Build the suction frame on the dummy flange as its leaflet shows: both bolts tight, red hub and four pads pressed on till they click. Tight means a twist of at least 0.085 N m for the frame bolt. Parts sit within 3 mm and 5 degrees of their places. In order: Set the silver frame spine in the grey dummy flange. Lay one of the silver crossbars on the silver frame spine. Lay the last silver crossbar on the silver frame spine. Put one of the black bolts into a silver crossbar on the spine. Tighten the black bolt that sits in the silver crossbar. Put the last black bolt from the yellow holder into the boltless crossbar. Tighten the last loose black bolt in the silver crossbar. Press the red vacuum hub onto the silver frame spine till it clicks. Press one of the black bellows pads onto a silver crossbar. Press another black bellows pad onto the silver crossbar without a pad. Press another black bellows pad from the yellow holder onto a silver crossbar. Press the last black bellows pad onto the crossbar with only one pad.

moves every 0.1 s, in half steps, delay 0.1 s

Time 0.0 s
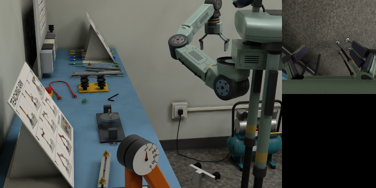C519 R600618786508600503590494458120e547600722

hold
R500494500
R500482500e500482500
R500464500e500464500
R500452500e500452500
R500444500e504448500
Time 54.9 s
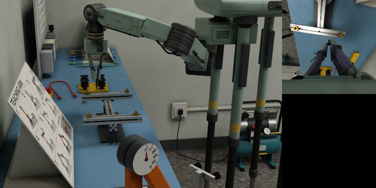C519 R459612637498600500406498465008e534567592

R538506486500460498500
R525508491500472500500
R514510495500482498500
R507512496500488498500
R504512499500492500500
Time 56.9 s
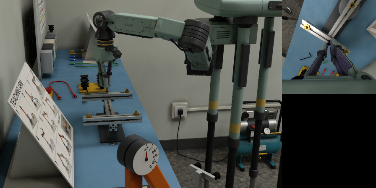C519 R467618634500600500427500432008e546564590

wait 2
R500510500
R500520500
R500524502
R498520501
R498512500
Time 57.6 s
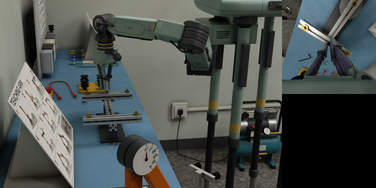C519 R467622634500600500427500432008e545565589

R500508500500508500500
R504504501500550500500e495530486
R506504501500596500500
R506504501500620500500
R508504500500626500500
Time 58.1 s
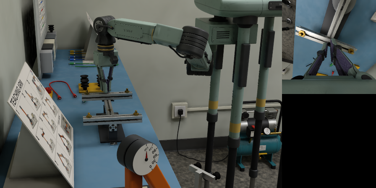C519 R467623634500600500408500460008e544570587

R508504500500626500500e488558483
R507504497500628500500e489548487
R505504495500628498500e497522493
R505504495500626498500e506498499
R504504493498626500500e507504497
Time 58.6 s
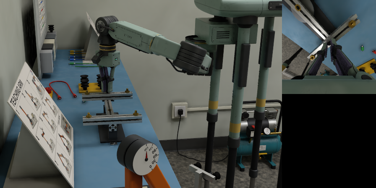C519 R469623634499600500424499565008e542580584

R504504493498628500500e504502499
R502504492498624500500e502504499
R500504492498626500500e506492501
R500504492499628498500e500504498
R498504491499626498500e500498500
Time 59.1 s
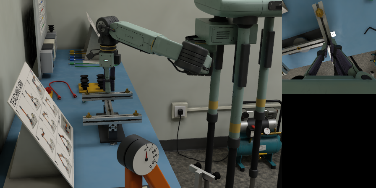C519 R469623633499600500525500597008e543580584

R496502493498628500500e496508499
R493502494500626500500e498498501
R493502494500626500500e494506501
R493502496498626500500e498494501
R492502498498624501500e492506500
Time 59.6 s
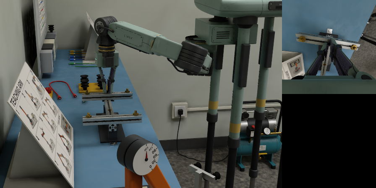C519 R468623632500600501598500519008e543581583

R494502499498626501500e495496503
R494502501500626500500e494504501
R496502501498624500500e498496501
R495502503498628500500e492504500
R497502503500618500500e499490504
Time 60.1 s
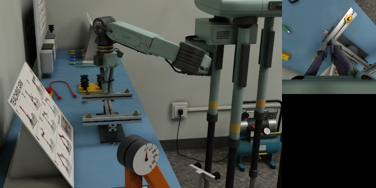C519 R467623632500600500561500421008e541581584

R498502501500580500500e503486503
R498504500500532500515
R499506498500508500510
R500510498
R500506500
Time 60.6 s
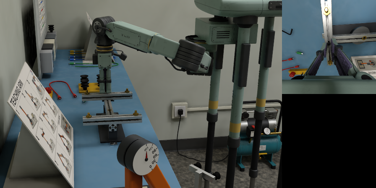C519 R466624633500600500508500400015e541580584

hold
hold
hold
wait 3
R500498500500492500500
R500498498500452500500
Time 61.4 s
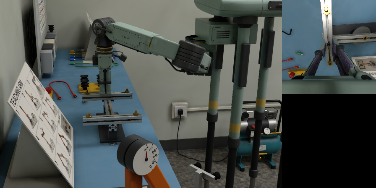C519 R466625633500600500509500400018e541580584

R501498494500408500500
R503498495500384500500e523450514
R505498495500378500500e517474506
R505500495500378500500
R505500497500380500500e507502497
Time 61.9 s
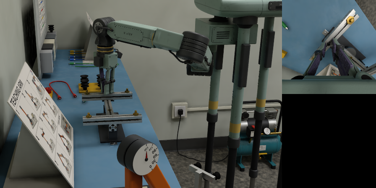C519 R467624632500600500582500442018e544573586

R507500497500378500500e507502497
R506500501500378500500e503508495
R506500501500378500500e505502497
R507500504500380500500e504502499
R505500503500378500500e506498499
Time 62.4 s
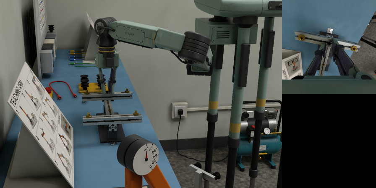C519 R469624631500600500589500545018e546573586

R505500505500378500500e504494501
R503500507500378500500e500502498
R503500507500376500500e500496502
R501500506500376500500e496504499
R499500506500378500500e498498501
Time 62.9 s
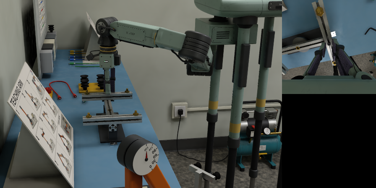C519 R470624633500600500500500600018e546572586

R497502505500380500500e494502501
R497500505500378500500e492504500
R495500505500378500500e496498501
R493500503500380500500e494502501
R493500503500378500500e496498501
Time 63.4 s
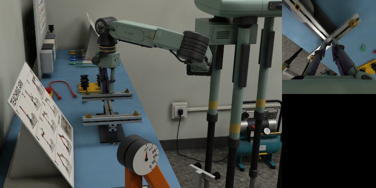C519 R469624634500600500412500547018e545572586

R494500501500378500500e494504499
R494500499500376500500e501488504
R494500499500388500482
R496500499500426500500
R498500500500470500500
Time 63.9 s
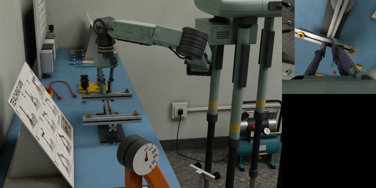C519 R467624634500600500415500448016e544569588

hold
hold
hold
hold
hold
R502498500500550502500
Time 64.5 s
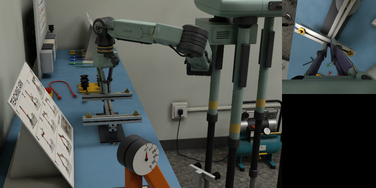C519 R467624634500600500418500443009e544568588

R506498501500598502500
R508500502500622500500e486556480
R506500499500620498500e484556482
R507500497500620498500
R507500497500620500500e497524493
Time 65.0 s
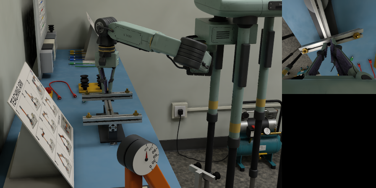C519 R468624635500600500404500526009e542577585

R507500496500622500500e503512497
R505500495500620500500e508494500
R504500493500620500500
R502500492498622500500e506496499
R500500492498624500500e502504499
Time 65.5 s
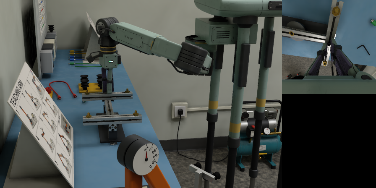C519 R470624633500600500478500598009e543581583

R500500492498622500500e506492501
R497498493500622500500e500504498
R496498493500620500500e502494500
R496500493500622500500e496506499
R495500495498620501500e500494502
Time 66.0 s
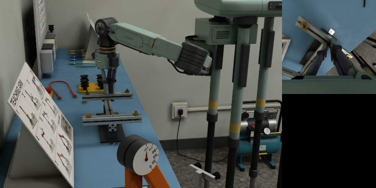C519 R469624632500600500577500564009e543581583

R493500496498622501500e496502501
R493498496498624500500e497492503
R494498499500622500500e494504501
R494500501500622500500e498494501
R494500501500622500500e491500502
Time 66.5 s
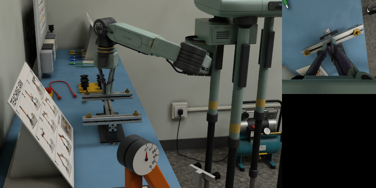C519 R467624632500600500592500462009e542581584

R495498503498622500500e493498503
R497498503498620501500e494504501
R497500503500612500500
R500500502500574500500
R500500500500532500514
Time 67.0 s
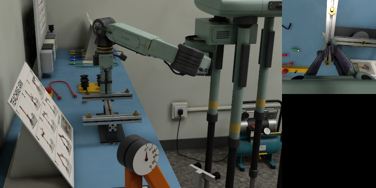C519 R466625633500600500514500401009e540583584

R500498500500506500509
hold
hold
hold
hold
R501502496500452500500e512478503
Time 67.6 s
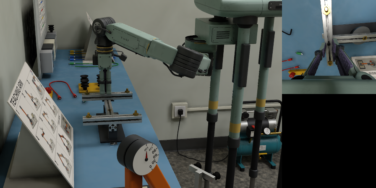C519 R466624633500600500508500400018e539584583

R501500494500402500500
R503500495500378500500
R503500495500378500500
R505500495500380500500
R507498497500378500500e516480504
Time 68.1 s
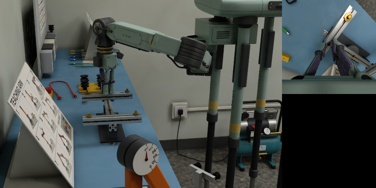C519 R467625632500600500575500433018e543576585

R506498499500376502500e514488501
R506500499501378502500e509500498
R506500501502380500500e507502497
R505500503502378500500e502504499
R505500503500376500500e500506498
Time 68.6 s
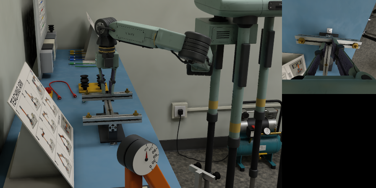C519 R469624631500600500594500535018e546573585

R505500505500380500500e501494502
R503500505500376500500e498498501
R503500507500376500500e499492504
R501500506502380500500e496502501
R499500506502378500500e498498501
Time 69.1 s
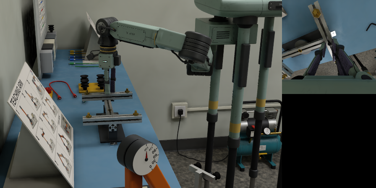C519 R469624633500600500511500599018e546572586

R497500505500376500500e494502501
R497500505500378500500e491502502
R495500505500380500500e493498503
R495500503500380500500e492502500
R495500503500378500500e493498503
